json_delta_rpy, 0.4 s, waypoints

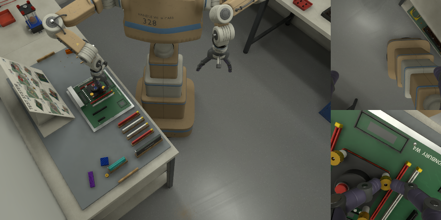R 313 -332 83, 0 0 -100, 40 92 0, 10, tips 0 -14 145, 0 13 145. L 369 255 360, 0 0 -100, 0 -100 0, 126, tips 0 75 146, 0 -74 147. Base. Camera 1136 68 1388, -47 -3 -88, -5 100 0

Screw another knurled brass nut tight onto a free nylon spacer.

{"right": {"position": {"x": 0.0, "y": -0.2, "z": 0.5}, "rotation": {"roll": 0.0, "pitch": 0.1, "yaw": -56.7}, "grip": 0.00, "thumb": {"thumb_x": 0.0, "thumb_y": 20.7, "thumb_z": -10.0}, "index": {"index_x": 0.0, "index_y": -30.2, "index_z": -17.0}}, "left": {"position": {"x": -0.1, "y": 0.0, "z": -0.1}, "rotation": {"roll": 0.0, "pitch": 0.1, "yaw": 0.0}}, "base": {"forward": -0.1, "left": -0.1, "turn_left": 0.0}}
